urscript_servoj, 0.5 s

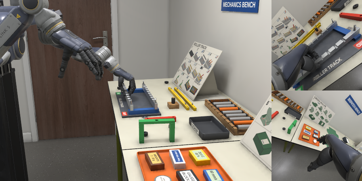R joints 83 81 -46 101 80 -98 10, 419 -418 309, 0 0 -100, 100 0 0, 96, tips 15 -12 123, 21 106 124, 4 106 125, -13 107 122, -28 104 102. L joints 71 62 -100 118 29 -72 59, 457 230 58, 3 -2 -100, -99 -11 -3, 9, tips 15 -34 124, 20 -59 126, 4 -58 125, -13 -55 122, -27 -54 109. Torso joints 566. Base. Camera 691 -1272 511, -12 95 -28, 99 12 -2
servoj([1.4527, 1.4133, -0.8067, 1.7696, 1.3992, -1.7141, 0.1751]) # right
rq_move(0) # right
set_thumb([0.015, -0.012, 0.123]) # right
set_index([0.021, 0.106, 0.124]) # right
set_middle([0.004, 0.106, 0.125]) # right
set_ring([-0.013, 0.107, 0.122]) # right
set_little([-0.028, 0.104, 0.102]) # right
servoj([1.2476, 1.0757, -1.7504, 2.0556, 0.5023, -1.2485, 1.0221]) # left
rq_move(231) # left
set_thumb([0.015, -0.034, 0.124]) # left
set_index([0.020, -0.059, 0.126]) # left
set_middle([0.004, -0.058, 0.125]) # left
set_ring([-0.013, -0.055, 0.122]) # left
set_little([-0.027, -0.054, 0.109]) # left
set_torso([0.566])
set_base([0.000, 0.000, 0.0000])

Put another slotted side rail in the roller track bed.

servoj([1.2487, 1.0747, -1.7511, 2.0538, 0.5024, -1.2464, 1.0208]) # left
rq_move(209) # left
set_thumb([0.015, -0.029, 0.125]) # left
set_index([0.020, -0.064, 0.126]) # left
set_middle([0.004, -0.063, 0.125]) # left
set_ring([-0.013, -0.060, 0.122]) # left
set_little([-0.027, -0.059, 0.109]) # left
set_base([0.000, 0.000, -0.0002])
